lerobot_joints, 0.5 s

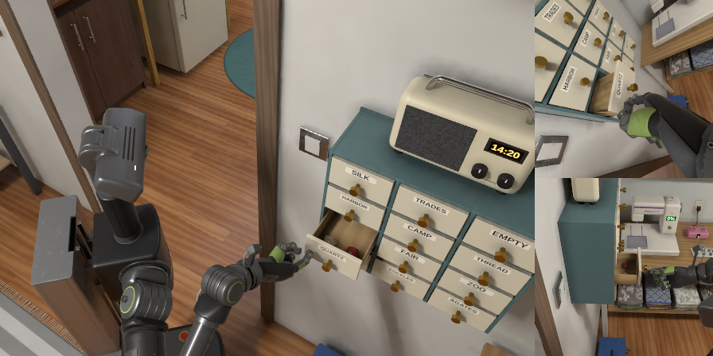R joints 135 101 86 141 101 61 -48, 407 -120 1215, 43 89 -14, 70 -43 -57, 0, tips 33 71 87, 30 104 107, 6 47 62, -12 43 57, -27 42 53. Torso joints 769. Camera 231 -681 2103, 15 65 -75, 98 -22 0
{"j1.pos": 135.5, "j2.pos": 100.9, "j3.pos": 85.8, "j4.pos": 140.9, "j5.pos": 100.8, "j6.pos": 60.6, "j7.pos": -47.8, "grip.pos": 0, "thumb_x.pos": 33.2, "thumb_y.pos": 70.8, "thumb_z.pos": 87.2, "index_x.pos": 30.2, "index_y.pos": 104.0, "index_z.pos": 106.9, "middle_x.pos": 5.8, "middle_y.pos": 46.9, "middle_z.pos": 61.9, "ring_x.pos": -11.9, "ring_y.pos": 43.4, "ring_z.pos": 57.2, "little_x.pos": -26.6, "little_y.pos": 42.4, "little_z.pos": 53.5, "t1.pos": 769.3}

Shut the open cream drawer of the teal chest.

{"j1.pos": 133.0, "j2.pos": 88.0, "j3.pos": 82.6, "j4.pos": 136.4, "j5.pos": 92.6, "j6.pos": 54.8, "j7.pos": -38.6, "grip.pos": 0, "thumb_x.pos": 33.1, "thumb_y.pos": 71.0, "thumb_z.pos": 87.1, "index_x.pos": 30.2, "index_y.pos": 103.8, "index_z.pos": 106.9, "middle_x.pos": 5.8, "middle_y.pos": 46.5, "middle_z.pos": 61.9, "ring_x.pos": -12.0, "ring_y.pos": 43.4, "ring_z.pos": 58.0, "little_x.pos": -26.6, "little_y.pos": 42.4, "little_z.pos": 53.4, "t1.pos": 769.3}
